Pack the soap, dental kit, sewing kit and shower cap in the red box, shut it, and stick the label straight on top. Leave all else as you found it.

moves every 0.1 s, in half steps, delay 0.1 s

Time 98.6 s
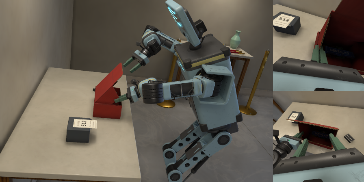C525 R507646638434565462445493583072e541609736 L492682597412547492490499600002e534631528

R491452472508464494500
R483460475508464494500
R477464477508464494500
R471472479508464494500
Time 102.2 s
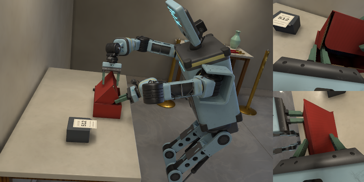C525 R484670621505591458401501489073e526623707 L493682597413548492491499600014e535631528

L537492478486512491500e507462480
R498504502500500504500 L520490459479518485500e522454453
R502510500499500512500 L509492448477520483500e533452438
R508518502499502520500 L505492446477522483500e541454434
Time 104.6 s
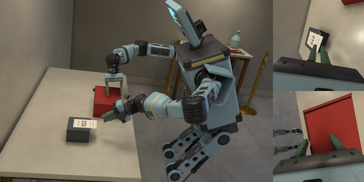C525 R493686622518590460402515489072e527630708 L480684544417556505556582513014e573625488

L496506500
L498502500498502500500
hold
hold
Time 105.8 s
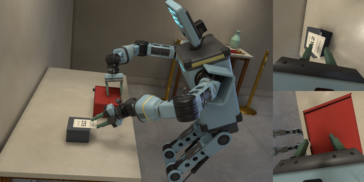C525 R493686622518589459402515489072e527631708 L469690543418557504557582507039e566626492

L500502500
hold
L500500500500500500461
L496490500
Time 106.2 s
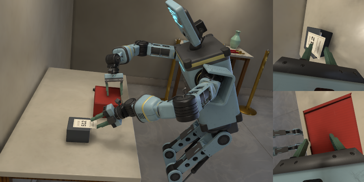C525 R493686622518589459402515489072e527631708 L469691543418557504557582507039e565627492

L492482502
L492488502
hold
L498500500
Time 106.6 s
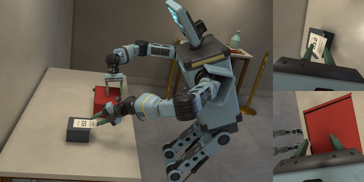C525 R493686622518589459402515489072e527631708 L468688543418557504557582507027e565626493

R500506500 L500496500
R498484504502500498500 L504480500500500498500
R489460511502502500500 L506460500500498496500e506468496
R462454536500508506500 L508448500500498496500
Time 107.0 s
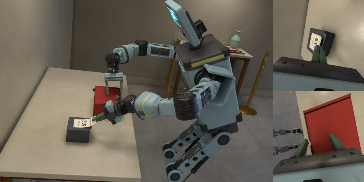C525 R493684623519590460402516490072e527630708 L468685543419558504558581507000e565625492

R437466563499514512500e512474537 L510446508500500496500
R424476576499518516500 L509452528
R424480574501516516500 L509462553502500498500
R441486559501512514500 L512476579502502500500
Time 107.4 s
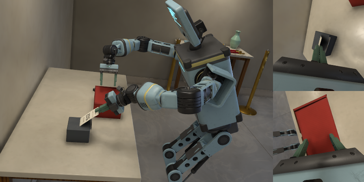C525 R479677636506591458400506500072e528625714 L470674547420560504560580508000e566618492

R458488540500510510500 L513484597502502504500e450492538
R477494521 L517482605500504506500e444488547
R492498508500502502500 L517476603496504506500e441488555
L519476601494504506500e441484563
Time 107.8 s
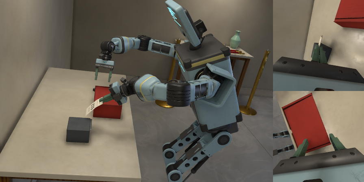C525 R471674643498591458400501506072e530624718 L473669569418557506557582507000e556615500

L521478601494504504500e443482567
L519478603496504504500e444482575
L519490603e446492579
L519490603500500500500e450492588
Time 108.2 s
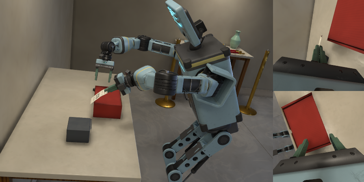C525 R471675643498591458400500506072e530624718 L477664591417555506555583502000e543612514

L521500601502498498500e453498596
L519502603502496498500e459498596
L519504599502496496500e467502597
R500498500 L516500581504496498500
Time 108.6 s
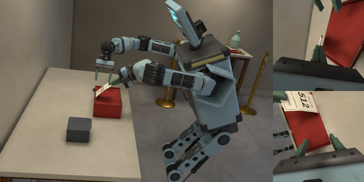C525 R471674643497591458400500506072e530624718 L481664614417556505556583504000e533611535

L511508555502498498500
L505502526
hold
L500500500
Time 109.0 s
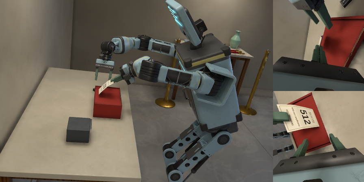C525 R471675643498591458400500506072e530623718 L483665625418557505557582506000e529612548

hold
hold
hold
R500500500500500500460 L502520502
R500500500500500500460 L506538504500502500500
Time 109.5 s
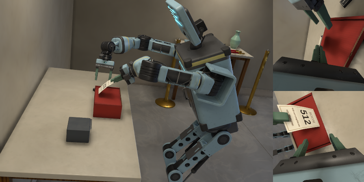C525 R471675643498591458400500506072e530623718 L483665625418557505557582506000e529612548

R500500500500500500460 L512540505
R500500496500500500460 L518534503
R503506480500500500463 L520532501
R504512460 L520530501
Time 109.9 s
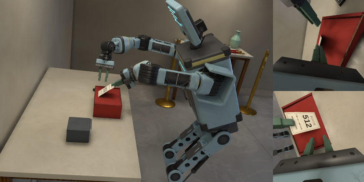C525 R471675643498591458400500506023e530623718 L485672626418557506557582505000e528617549

R507518438 L516530501
R508522424500502500500 L512528501e498512510
R507530432 L508528500
R506534450 L506522502
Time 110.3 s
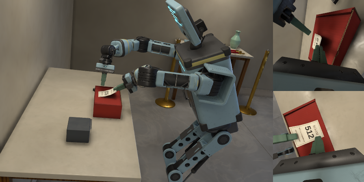C525 R473678631497591458400500507000e527625710 L489679626418557506557582505000e528621551

R503532470 L504514500
R501532486
R500524496
R500516500
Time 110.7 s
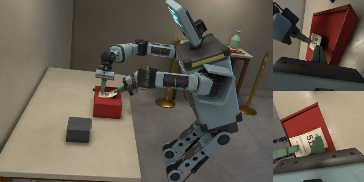C525 R474686623497591458400500507000e526629704 L489682626418557506557582505000e527623551

R500510500
hold
hold
L500500500500500498513
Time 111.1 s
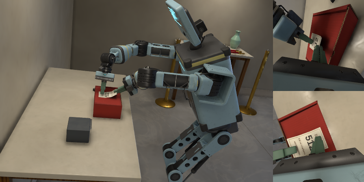C525 R474687623497590457400500507000e526630704 L489682626418557506557582505000e528623551

hold
hold
hold
L506498500
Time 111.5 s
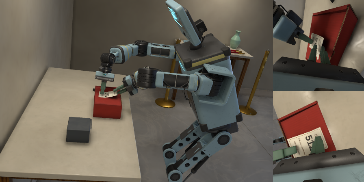C525 R474687623497590457400500507000e526630704 L490682626418557506558582505013e528623551

L518494501
L528492501502498500500
L530490497
L521492487508494496500
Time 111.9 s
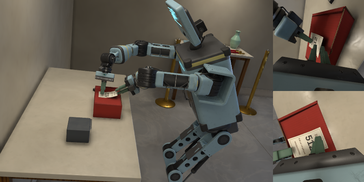C525 R474687623497590457400500507000e526630704 L493681626418557506557582506013e527623552

L507492474516488493500
R500500500 L502494464523484489500
R500488500 L498494460527484487500
R518484501 L498492458527482487500e513504437
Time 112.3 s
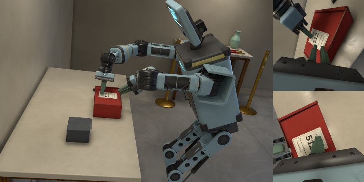C525 R474687623497590458400500507000e526630704 L496679621420560506560577520013e529624545

R550488502 L500492458527482487500e517502441
R556502505 L500492458527482487500
R532508504 L498490458529482487500
R512520501 L498496458527482487500
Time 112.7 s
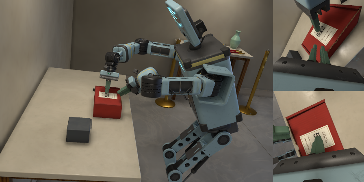C525 R482685624497590458400500507000e527627710 L496677612425566509562565543013e533625532

R502516500 L496494458527482487500
R500510500 L498492460527482487500
L500492458527482485500
R500500500 L496492458527482487500
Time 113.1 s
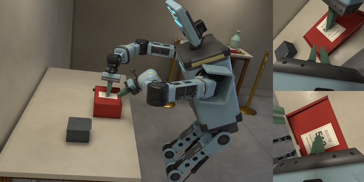C525 R483688624497590457400500507000e527629711 L496676603430570513560548564013e539628519

R500490500 L496492460527482487500e537502448
R518484501 L498492460527482487500e538500450
R548488504 L498490458529482487500e542500454
R552500505 L500490460529482487500
